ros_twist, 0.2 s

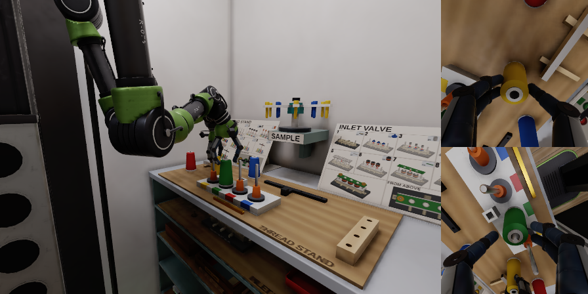R 461 -64 140, -1 1 -100, -93 38 1, 53, tips 0 -35 145, 12 34 146, -12 35 146. L 560 121 95, 0 0 -100, 92 39 0, 38, tips 0 29 146, 12 -26 147, -12 -26 147. Base. Camera -43 -630 327, 63 75 -18, 76 -64 -1

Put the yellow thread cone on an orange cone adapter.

right_twist: {linear: {x: 0.035, y: -0.020, z: 0.087}, angular: {x: 0.06, y: -0.05, z: -0.13}}
right_gripper: {position: 0.055}
right_thumb: {thumb_x: 0.000, thumb_y: 0.000, thumb_z: 0.000}
right_index: {index_x: 0.000, index_y: 0.000, index_z: 0.000}
right_middle: {middle_x: 0.000, middle_y: 0.000, middle_z: 0.000}
left_twist: {linear: {x: -0.001, y: 0.000, z: 0.026}, angular: {x: 0.00, y: 0.00, z: 0.00}}
left_gripper: {position: 0.021}
left_thumb: {thumb_x: 0.000, thumb_y: -0.052, thumb_z: -0.017}
left_index: {index_x: 0.000, index_y: 0.041, index_z: -0.013}
left_middle: {middle_x: 0.000, middle_y: 0.039, middle_z: -0.013}
cmd_vel: {linear: {x: 0.000, y: 0.000}, angular: {z: 0.00}}
